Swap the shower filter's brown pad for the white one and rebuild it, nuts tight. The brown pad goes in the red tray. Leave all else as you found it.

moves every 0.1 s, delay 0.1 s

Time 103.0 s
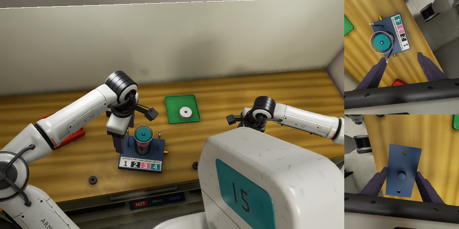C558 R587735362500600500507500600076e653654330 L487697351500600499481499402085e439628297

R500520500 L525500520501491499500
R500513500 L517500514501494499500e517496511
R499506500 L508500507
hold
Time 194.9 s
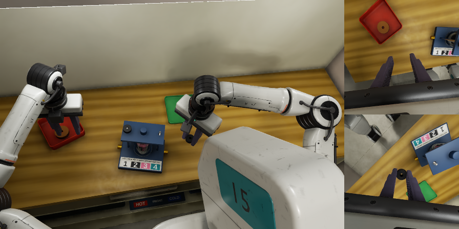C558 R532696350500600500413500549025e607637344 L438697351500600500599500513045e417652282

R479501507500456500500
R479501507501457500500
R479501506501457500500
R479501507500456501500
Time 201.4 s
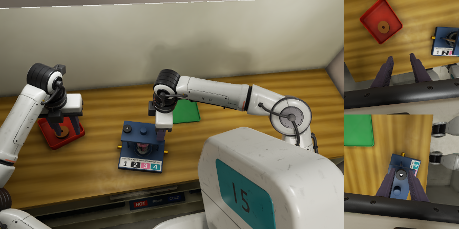C558 R511703358500600500502500400035e581624332 L438697351500600500599500512045e418652282

R500500500500452500500
R500501500500444500500
R500500500500444500500
R500500500500444500500
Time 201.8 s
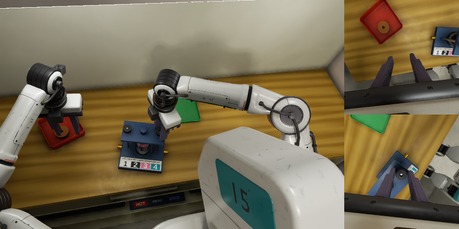C558 R511703358500600500564500423035e582628336 L438697351500600500599500512045e418652282

R500500500500443500500e501507505
R500500500500443500500
R499500500500444500500
R500500500500444500500
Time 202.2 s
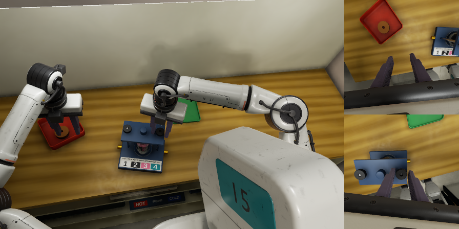C558 R511703358500600500600500497035e583632338 L438697351500600500599500512045e418652282

R500500500500443500500
R500500500500443500500
R500500500500444500500
R500500500500444500500
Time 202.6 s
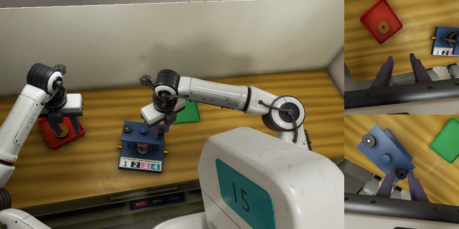C558 R511703358500600500568500573035e584636341 L438697351500600500599500512045e418652282

R500500500500443500500
R500500500500443500500
R500500500500444500500
R500500500500444499500
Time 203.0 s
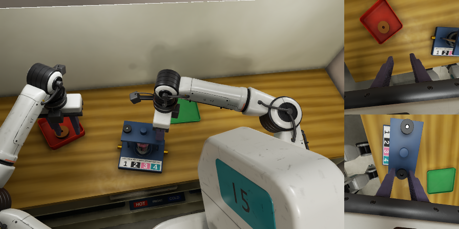C558 R511702358499600500490499599035e584640342 L438697351500600500599500512045e418652282

R499500500499443499500e498504500
R499500500499443500500
R500500500500444500500
R501500500500444500500
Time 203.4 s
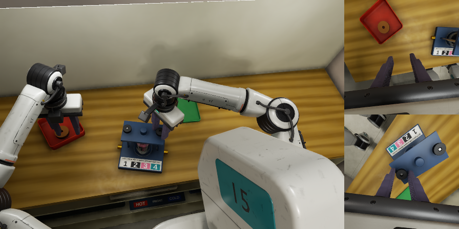C558 R511702358500600500418500558035e584643343 L438697351500600500599500512045e418652282

R500500500500443500500
R500500500500443500500
R500500500500444500500
R500500500500444500500
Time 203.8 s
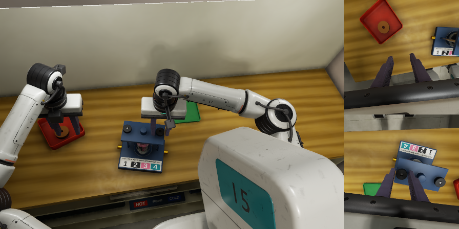C558 R511702358500600500403500477035e584646344 L438697351500600500599500512045e418652282

R500500500500443500500
R500500500500443499500
R500500500500447499465
R500500500500467500500
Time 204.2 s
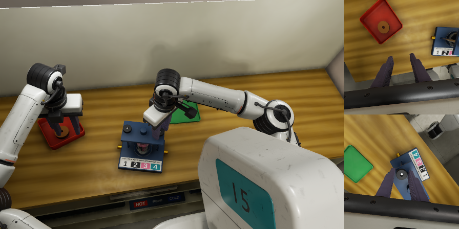C558 R511702358500600500453500412035e583648344 L438697351500600500599500512045e418652282

R500500500
hold
R500500500500504500500
R500500500500523500500
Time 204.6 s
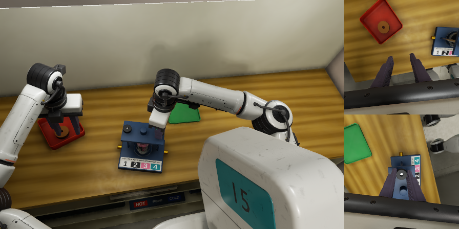C558 R511702358500600500470500405027e583648344 L438697351500600500599500512045e418652282

R500500500500545500500
R500500500500555500500e501491498
R500500500500556500500
R500500500500557500500
